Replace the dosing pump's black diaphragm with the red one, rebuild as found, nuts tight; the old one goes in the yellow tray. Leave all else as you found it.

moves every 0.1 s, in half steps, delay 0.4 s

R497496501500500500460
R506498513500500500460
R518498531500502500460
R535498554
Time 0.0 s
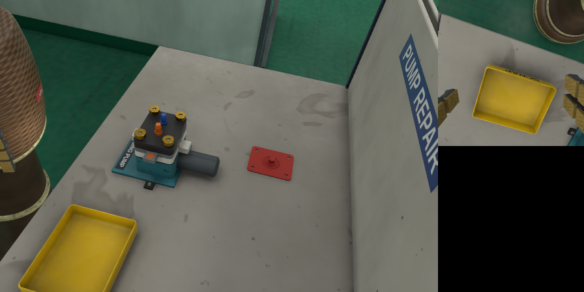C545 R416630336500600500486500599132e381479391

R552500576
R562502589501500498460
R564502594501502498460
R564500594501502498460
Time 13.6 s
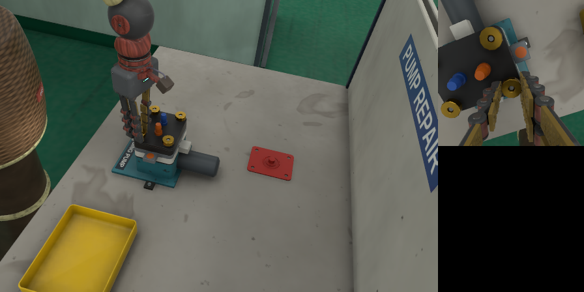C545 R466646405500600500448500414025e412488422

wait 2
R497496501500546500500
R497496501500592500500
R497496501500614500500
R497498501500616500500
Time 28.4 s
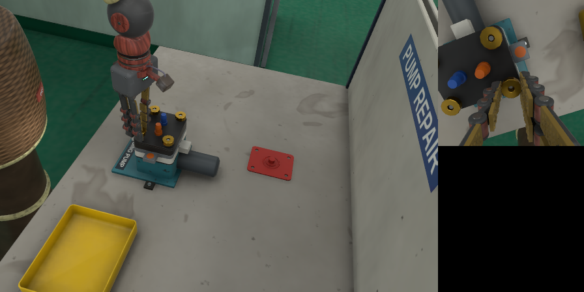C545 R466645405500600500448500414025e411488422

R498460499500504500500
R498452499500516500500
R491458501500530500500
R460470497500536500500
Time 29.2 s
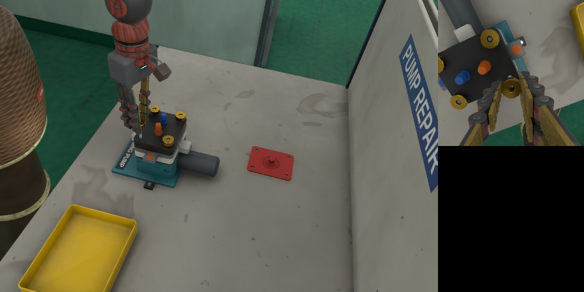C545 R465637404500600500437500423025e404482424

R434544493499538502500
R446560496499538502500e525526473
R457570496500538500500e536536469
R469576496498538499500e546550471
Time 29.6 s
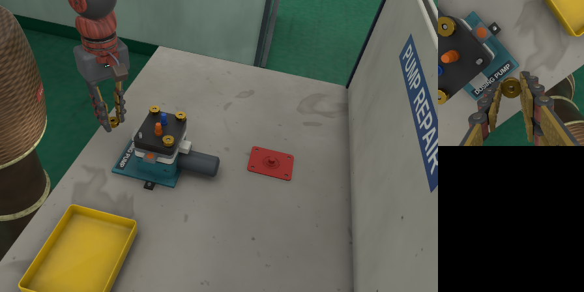C545 R449638402501600500420501440025e397480423

R479578498498538499500e550558470
R489578500500538500500e557564471
R493578502500538500500
R495570502498538499500
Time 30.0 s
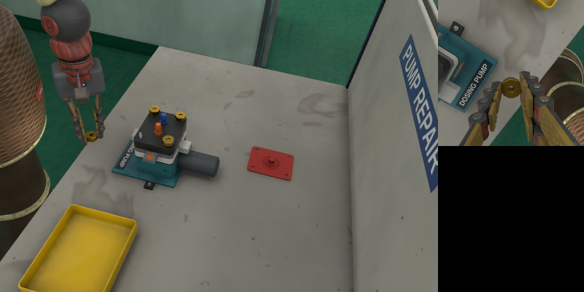C545 R437652401500600500405500468025e403488416

R497554501498538499500
R497536503500538500500
R499522502501536498500
R499508502499522497500
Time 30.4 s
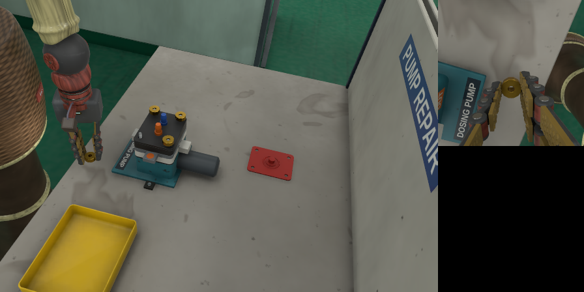C545 R435668400499600500400500492025e411498412

R497500501
hold
R497496501500500500500
R497498501500500500510
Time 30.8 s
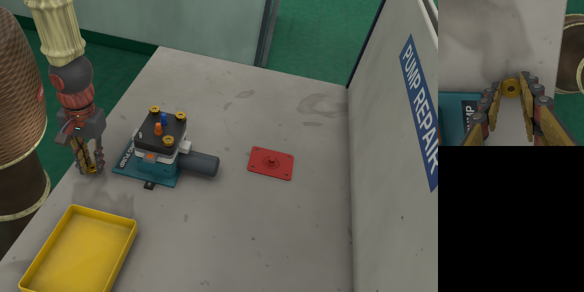C545 R435677400500600500402500519025e416506409

R499498502500500500509
hold
hold
R497496501
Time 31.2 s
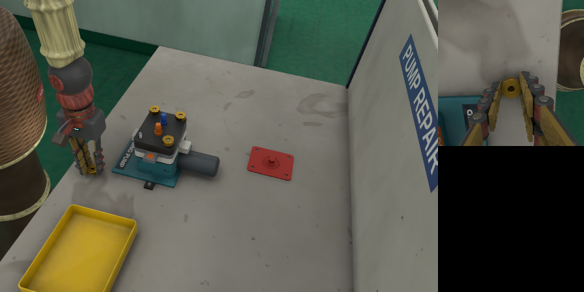C545 R435678400500600500403500523025e417506409

hold
R497494501
R497478501
R497458501500502500500
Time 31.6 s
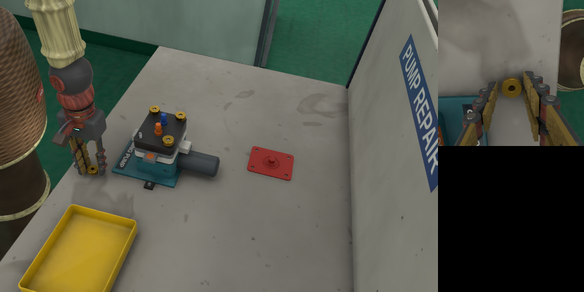C545 R435678401500600500403500523034e417506409

R497430501500516500500
R499408502500530500500
R505394504500536500500
R512394507502538501500
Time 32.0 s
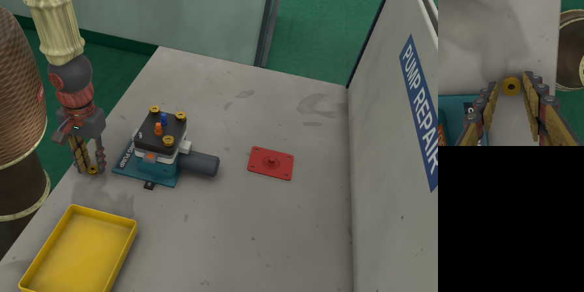C545 R435675400500600500403500523034e416505409

R529400514502540501500
R546410520500540500500
R562426529499538502500
R577442534501538503500
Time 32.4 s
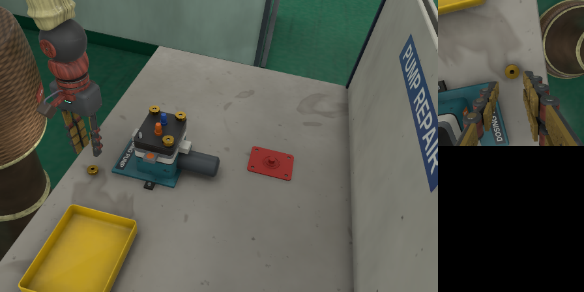C545 R436654401501600500411501545034e403487417

R588464539502538501500
R593480541502538501500
R597490542501538498500
R597494542501538498500
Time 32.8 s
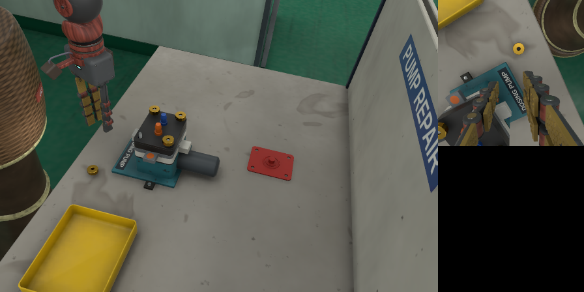C545 R448638406500600499427501568034e399479425

R595496542501538498500
R592498540501538498500
R582502537501538498500
R566508530501538498500
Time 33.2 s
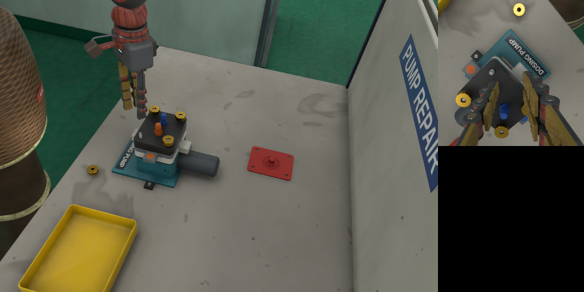C545 R466636414500600499446500584034e405481429

R536518516501538498500
R510522506501534498500
R496516500501522498500
hold
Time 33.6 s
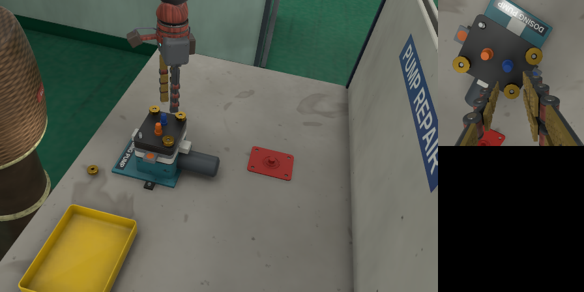C545 R485637422499600499471501596034e416487433

hold
hold
hold
hold
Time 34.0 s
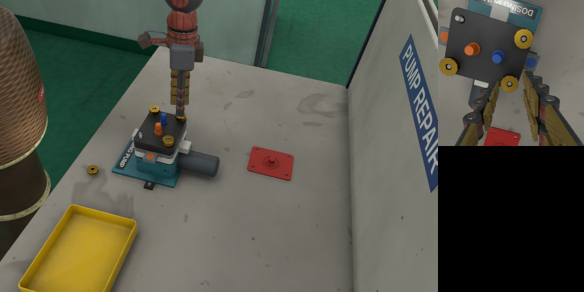C545 R488641424500600499491501600034e420491434

R498498499
hold
hold
R498496499
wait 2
R500508500500506500500
